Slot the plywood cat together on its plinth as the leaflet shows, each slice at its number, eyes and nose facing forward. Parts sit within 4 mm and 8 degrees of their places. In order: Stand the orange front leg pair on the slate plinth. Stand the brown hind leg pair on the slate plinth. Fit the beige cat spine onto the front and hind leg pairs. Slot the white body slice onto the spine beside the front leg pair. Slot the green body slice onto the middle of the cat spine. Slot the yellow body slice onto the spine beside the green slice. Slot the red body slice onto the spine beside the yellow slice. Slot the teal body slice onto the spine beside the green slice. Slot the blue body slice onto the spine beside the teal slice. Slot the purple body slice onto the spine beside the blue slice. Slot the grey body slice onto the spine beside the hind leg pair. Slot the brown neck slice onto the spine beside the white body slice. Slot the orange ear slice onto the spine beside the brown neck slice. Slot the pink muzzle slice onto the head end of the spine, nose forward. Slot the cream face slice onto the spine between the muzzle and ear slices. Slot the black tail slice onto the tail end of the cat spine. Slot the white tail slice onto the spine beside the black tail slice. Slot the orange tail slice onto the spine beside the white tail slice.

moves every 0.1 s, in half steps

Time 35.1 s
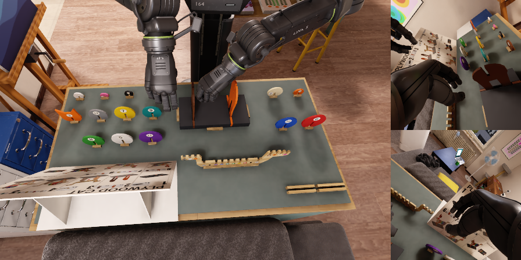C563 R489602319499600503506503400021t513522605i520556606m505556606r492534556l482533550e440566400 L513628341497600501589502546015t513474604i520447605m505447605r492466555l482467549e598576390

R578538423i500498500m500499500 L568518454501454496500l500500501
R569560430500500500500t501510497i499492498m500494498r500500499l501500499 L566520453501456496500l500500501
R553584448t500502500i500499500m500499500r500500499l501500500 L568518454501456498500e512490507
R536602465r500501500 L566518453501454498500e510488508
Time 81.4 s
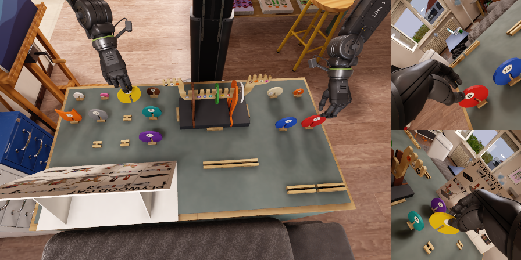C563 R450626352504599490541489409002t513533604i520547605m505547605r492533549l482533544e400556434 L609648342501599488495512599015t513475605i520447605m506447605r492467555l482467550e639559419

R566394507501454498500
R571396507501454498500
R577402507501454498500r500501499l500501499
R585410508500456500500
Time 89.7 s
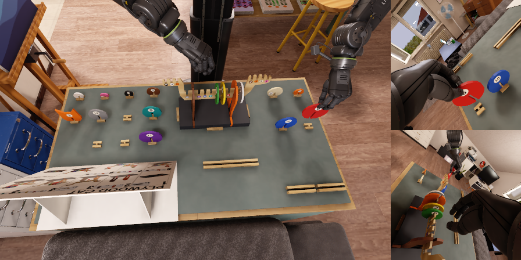C563 R503613356511599495593488464014t513526605i520553605m505553605r492534555l482534549e420554406 L601636343498599487513513598001t513467604i520453605m505454605r492466550l482466545e641554422

R405462496500544500500l501499501 L427398516500544500500e510460513
R405466496498544499500 L422398518500546500500r500499498l500499498e507466509
R403470496498544499500 L420398518502544501500e502468505
R403484496500544500500 L417400519502544501500
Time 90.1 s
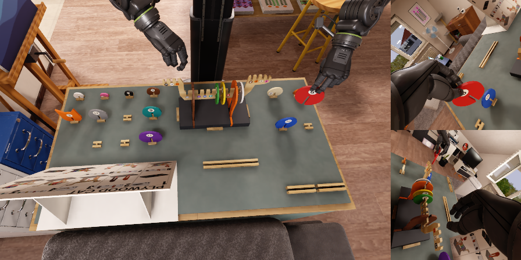C563 R488608355510599492581487443014t513526605i520553605m505553605r492533556l482533550e409549417 L590620346496599488536513592001t513467605i520453605m505454605r492466548l482466543e643547425

R405500496500544500500 L418398517502546501500e492466488
R417532497500544500500 L420400518500546500500
R432560499498544499500 L418400517499546502500r500499499
R449580499498544499500 L415404518501546503500
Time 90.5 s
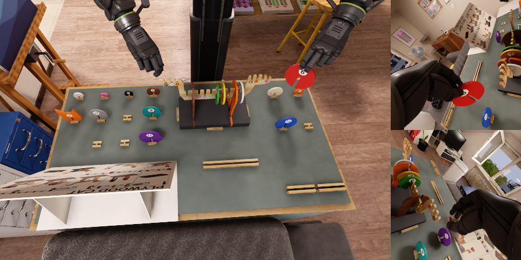C563 R471614354507599489560487421014t513526605i520553605m505553605r492533556l482533550e403551427 L573600349492599490563513576001t513467605i520453605m505454605r492465547l482465543e642541423

R461590500498544499500 L413408519501544503500
R474596500498544499500 L403418522502544501500
R478598502498544499500 L394434522500544500500e457468446
R482598502498546499500 L387466524500546500500e446478435
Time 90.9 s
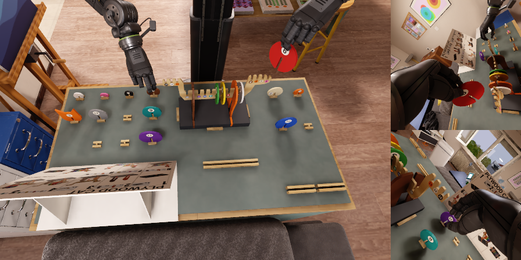C563 R466631354505599487536486408014t513526605i520553605m505553605r492533556l482533550e403561428 L555587352490599493582512556001t513467605i520453605m505454605r492465547l482465543e637535416

R482598502498544499500 L387500524499544502500e439494431
R485590500498540499500 L396542523501544503500e439520431
R487578501498534499500 L410574520501544503500e440546433
R491558501498528499500 L429596517501544503500e446566442
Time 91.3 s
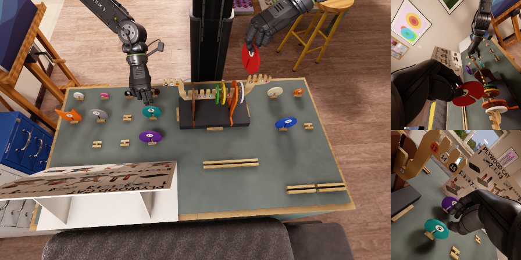C563 R463647353502599485512485402014t513526605i520553605m505553605r492533556l482533550e407573428 L537595356488599497594512531001t513467605i520453605m505454605r492465547l482465543e626536404

R495540502498520499500 L445604515499542502500e452576453
R499522504 L463598513499536502500e456572463
L475582509499530502500e467564476
L486562507500518500500e479550487
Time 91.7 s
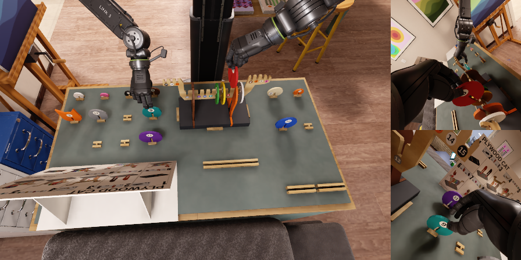C563 R462651353501599485506485401014t513526605i520553605m505553605r492533556l482533550e409577428 L530612358487599500599513510001t513467605i520453605m505454605r492465547l482465543e619549397

L496542505498510499500e484536491
L501524503e494518498
L503510503e498506499
hold
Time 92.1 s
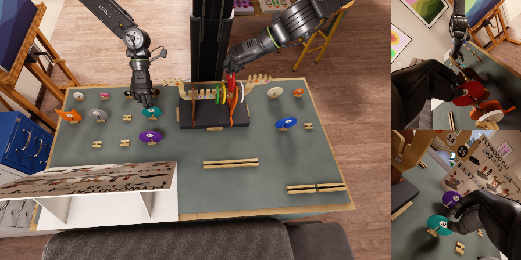C563 R462651353501599485506485401014t513526605i520553605m505553605r492533556l482533550e409577428 L529616358487599500599513507001t513467605i520453605m505454605r492465547l482465543e617553396

L501498503
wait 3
R502498501
R504498500
hold
hold
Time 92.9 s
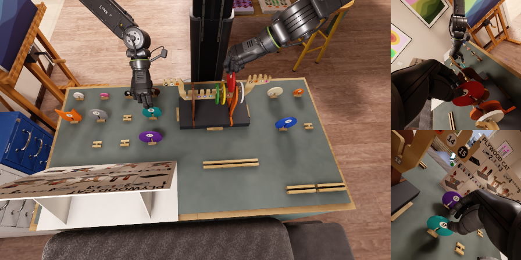C563 R462651353501599485506485401014t513526605i520553605m505553605r492533556l482533550e409577427 L529616358487599500599512507001t513467605i520453605m505454605r492465547l482465543e617553396

hold
hold
L504500501500502500500t500487495i498507497m500507497r499499500
L504502500501504498500
L504506500
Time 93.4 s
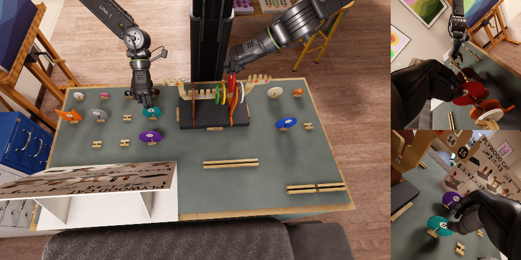C563 R462651353501599485506485401014t513526605i520553605m505553605r492533556l482533550e409577427 L530616358488599500599512506001t512468605i519454605m506454606r491464547l482465543e617553396

L502508501
L501510503
L501512503
L501512503
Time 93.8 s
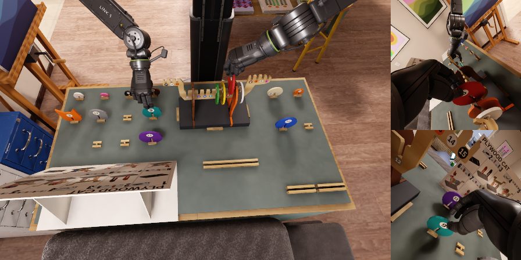C563 R462651353501599485506485401014t513526605i520553605m505553605r492533556l482533550e409577427 L530618357488599500599512505001t512468605i519454605m506454606r491464547l482465543e616554396

L501512503
L501512503
L501512503
L501510503
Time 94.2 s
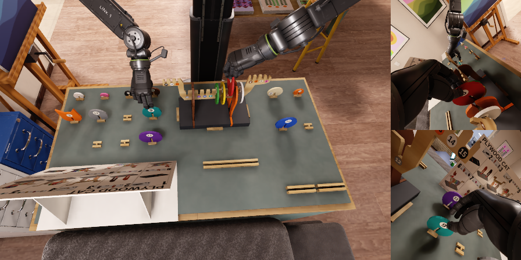C563 R462651353501599485506485401014t513526605i520553605m505553605r492533556l482533550e409577427 L530621357488599501599512505001t512468605i519454605m506454606r491464547l482465543e616556396

L501510503
L501512503
L501512503
L501512503
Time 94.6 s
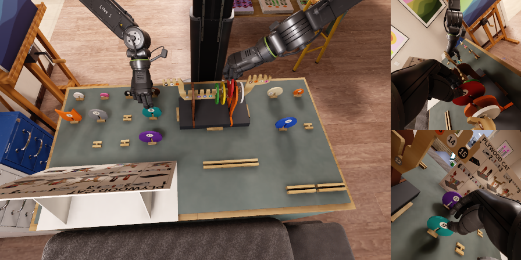C563 R462651353501599485506485401014t513526605i520553605m505553605r492533556l482533550e409577427 L530623357488599500599512505001t512468604i519454605m506454606r491464547l482465543e616557396

L501498503
Lt502487496
hold
L501498503
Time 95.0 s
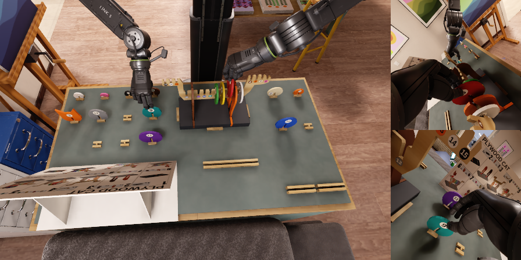C563 R462651353501599485506485401014t513526605i520553605m505553605r492533556l482533550e409577427 L530623357488599501599512505001t512468605i519454605m506454606r491464547l482465543e616557396

hold
hold
hold
L499498504497498497500
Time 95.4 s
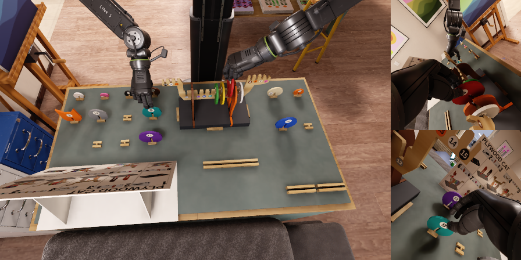C563 R462651353501599485506485401014t513526605i520553605m505553605r492533556l482533550e409577427 L530623357488599500599511506001t512468605i519454605m506454606r491464547l482465543e616557396

L496496505494492493500
L496498505493492495500
L499502504t503486495i499506498m498508496
L500508504
